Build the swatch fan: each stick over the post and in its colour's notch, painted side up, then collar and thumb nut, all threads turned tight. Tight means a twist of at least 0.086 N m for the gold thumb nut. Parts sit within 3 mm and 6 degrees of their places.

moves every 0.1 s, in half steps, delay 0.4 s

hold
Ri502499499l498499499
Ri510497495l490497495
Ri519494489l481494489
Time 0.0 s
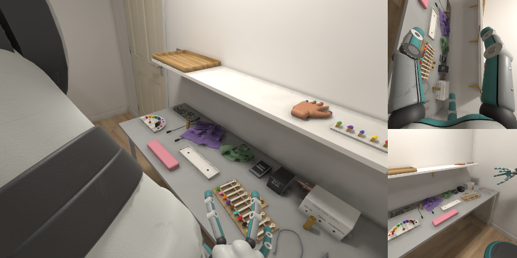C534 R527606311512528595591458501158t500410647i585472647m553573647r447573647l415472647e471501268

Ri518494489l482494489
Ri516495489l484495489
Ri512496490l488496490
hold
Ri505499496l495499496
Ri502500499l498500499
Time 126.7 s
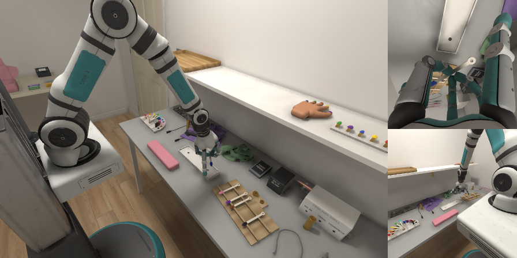C534 R523647419529595511595470510007t500489633i604466637m507509633r493509632l396466636e449505388

R434498590495450496500
R434498590495450496500
R436498589495450496500
R434498590497450495500
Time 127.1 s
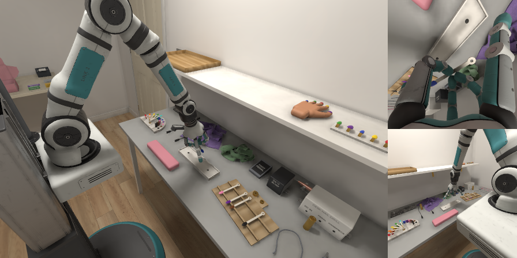C534 R509647438526595517583469546007t500489633i604466637m507509633r493509632l396466636e443504395

R433500588497450495500
R433500588497452495500
R436498589497452495500
R436496589498454494500t500503497m499499499l500500501
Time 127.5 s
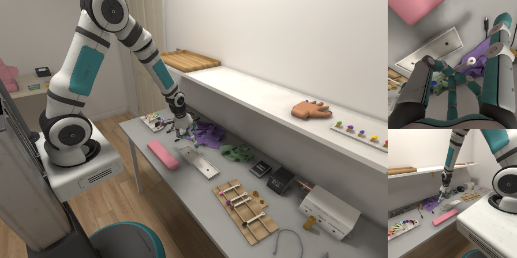C534 R495647458522595521559469575007t500489633i604466637m507509633r493509632l396466636e438505403

R435498587498456494500
R433500588500456493500
R434504590498458494500
R436510589495460496500
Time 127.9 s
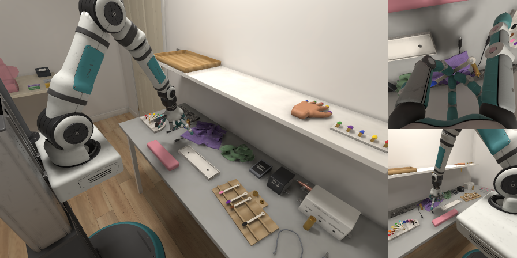C534 R480647479518595526527470592007t500489633i604466637m507509633r493509632l396466636e433507411

R437514588490460499500
R437520588482462505500
R439526587474466507500
R441534583472468508500
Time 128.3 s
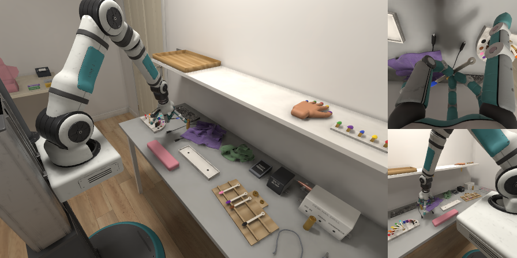C534 R466648498514595528495472596007t500490632i604466637m507510633r493510633l396466637e429512421

R444536579474472507500t500502499
R449538573478476507500
R454538565483478506500
R466536548491484504500
